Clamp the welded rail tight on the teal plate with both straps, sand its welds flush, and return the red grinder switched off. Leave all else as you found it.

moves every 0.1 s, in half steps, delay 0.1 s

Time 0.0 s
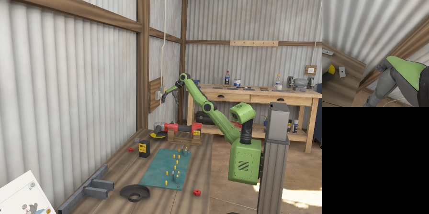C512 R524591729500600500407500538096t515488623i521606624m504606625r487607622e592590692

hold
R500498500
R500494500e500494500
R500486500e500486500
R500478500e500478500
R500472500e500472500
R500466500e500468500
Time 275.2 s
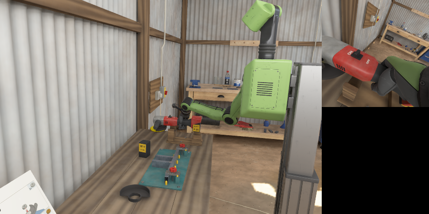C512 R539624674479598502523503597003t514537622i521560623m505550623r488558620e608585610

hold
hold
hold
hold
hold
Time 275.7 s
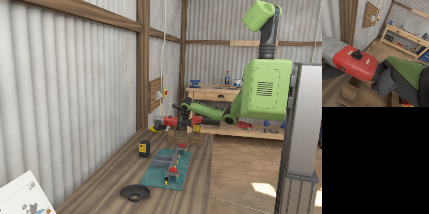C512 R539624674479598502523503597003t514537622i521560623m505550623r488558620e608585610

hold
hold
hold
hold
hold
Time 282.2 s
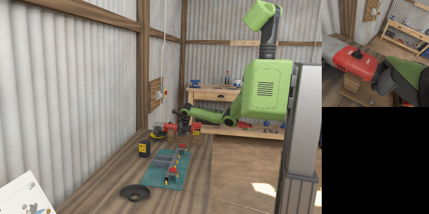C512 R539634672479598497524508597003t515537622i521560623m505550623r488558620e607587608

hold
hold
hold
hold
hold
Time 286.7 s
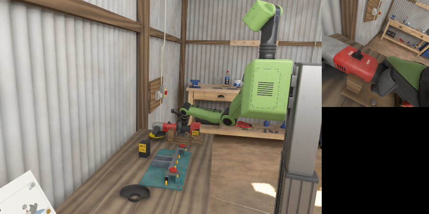C512 R537634672479598497523508597010t514533623i521564624m505552623r488560620e605586608

Rt500483501i500518501m500522502r500518501
Rt501475502i500528501m500535501r500527500
Rt501477501i500527500m500527501r501526500
Ri500512500m500517500r501520499
Rt500494500i500498500m500505500r500506500
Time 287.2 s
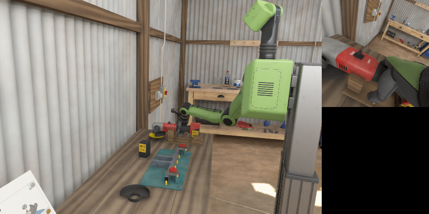C512 R537633671478598497523508597067t515508624i521594625m504587625r488590621e605586608

Rr499499500
Rr499495501
hold
R503492500
R509470502504502498500
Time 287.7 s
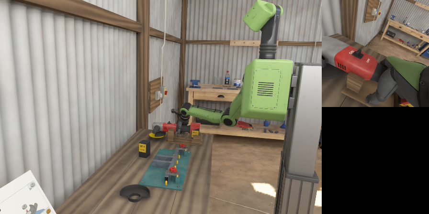C512 R538633671479598497523508597070t515505624i521590625m504589625r488590622e605587608

R510448503506502499500
R504434501507502498500
R497428498
R488418496504498498500
R473420492501494498500
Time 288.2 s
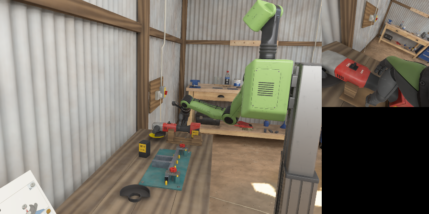C512 R539618672480598502525503597070t515505624i521590625m504589625r488590622e607585610

R448436485496488499500
R432454480490482500500
R436466481493482499500
R454478484494488501500
R479490491497494500500
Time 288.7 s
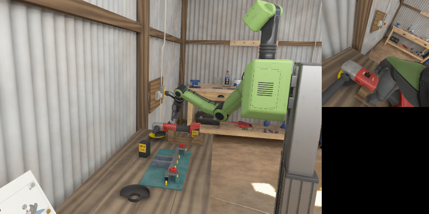C512 R525604667481598495512507599070t515505624i521590625m504589625r488590622e595580611

hold
hold
R498500499
hold
hold
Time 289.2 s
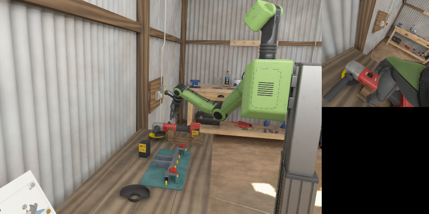C512 R524603667481598494511508599070t515505624i521590625m504589625r488590622e592579611

hold
hold
hold
hold
hold
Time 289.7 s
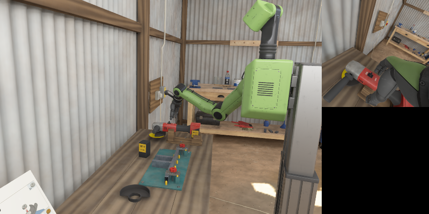C512 R524603667481598494511508599070t515505624i521590625m504589625r488590622e592579611

hold
hold
hold
hold
hold
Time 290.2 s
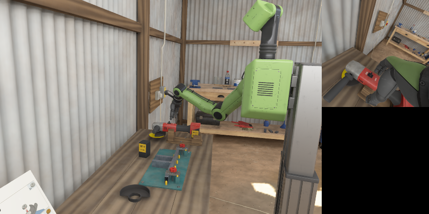C512 R524603667481598494511508599070t515505624i521590625m504589625r488590622e592579611

hold
hold
hold
hold
hold
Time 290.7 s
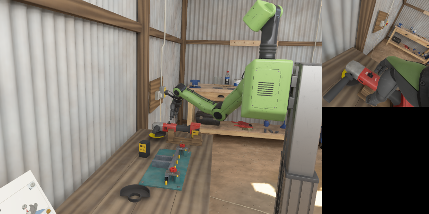C512 R524603667481598494511508599070t515505624i521590625m504589625r488590622e592579611

hold
hold
hold
hold
hold
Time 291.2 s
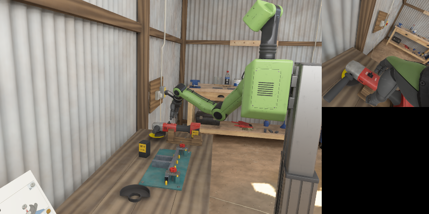C512 R524603667481598494511508599070t515505624i521590625m504589625r488590622e592579611

hold
hold
hold
hold
hold
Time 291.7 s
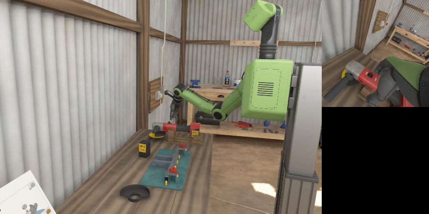C512 R524603667481598494511508599070t515505624i521590625m504589625r488590622e592579611

hold
hold
hold
hold
hold
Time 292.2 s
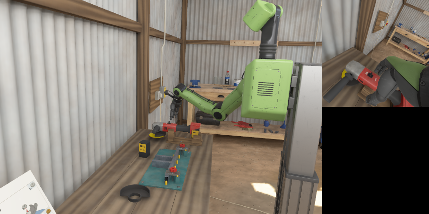C512 R524603667481598494511508599070t515505624i521590625m504589625r488590622e592579611

R494500501e493510502
R475500506499496502500
R451502510496490502500
R437502512495486503500
R439508506496486505500
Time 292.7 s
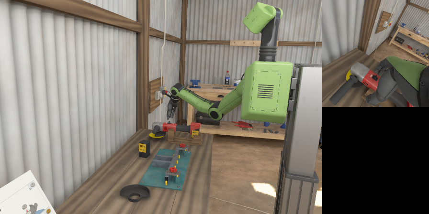C512 R517603668480598491506511599070t515505624i521590625m504589625r488590622e587579611

R459516503498490503500
R482526501
R497530500
R504526498
R510516497500502500500
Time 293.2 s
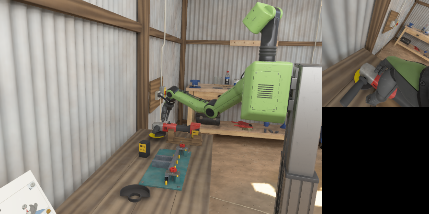C512 R510610669479597488500513599070t515505624i521590625m504589625r488590622e581576609

R511508496
R512502497500504500500
R512500497
R512500497501502498500
R512502497501502498500
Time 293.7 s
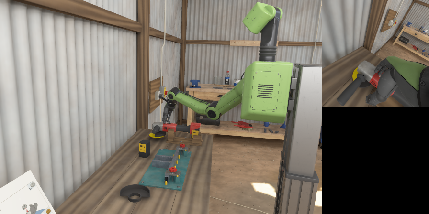C512 R512611668479597489502512599070t515505624i521590625m504589625r488590622e583578609

R511502499
R508498499500502500500
R500490500r497499500
R492480501500498500500
R495466493500498500500
